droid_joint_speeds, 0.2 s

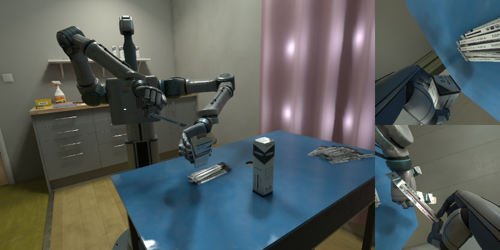R joints 150 6 48 115 34 48 -104, 548 91 231, 65 -13 -75, 59 71 39, 0, tips 18 33 104, 18 62 105, 7 32 73, -8 29 66, -17 31 59. L joints 105 70 58 109 -12 5 -174, 646 213 112, 97 7 -22, -2 97 22, 38, tips 16 -18 123, 21 -71 123, 4 -70 123, -12 -70 120, -28 -68 108. Torso joints 733. Camera 1237 88 357, -96 16 -23, 18 98 -6

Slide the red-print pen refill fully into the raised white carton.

[0.16, 0.35, -0.13, 0.09, -0.61, -0.14, -0.18, 1.00, 0.000, 0.000, 0.000, 0.000, 0.000, 0.000, 0.000, 0.000, 0.000, 0.000, 0.000, 0.000, 0.000, 0.000, 0.000, -1.39, 0.26, 1.39, 0.27, -1.18, 0.14, 0.08, 0.75, 0.000, 0.000, 0.000, 0.000, 0.000, 0.000, 0.000, 0.000, 0.000, 0.000, 0.000, 0.000, 0.000, 0.000, 0.000, 0.001]
